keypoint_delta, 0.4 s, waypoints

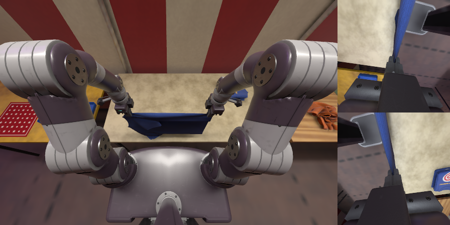R 221 584 324, 0 100 0, 1 0 100, 4. L -215 584 328, 0 100 -2, 1 -2 -100, 4. Base. Head 0 60. Camera 917, 0 87 50, 100 0 0

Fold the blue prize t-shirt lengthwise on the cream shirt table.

R500535548500499506500499497 L499534548500501505500500496 B500500500
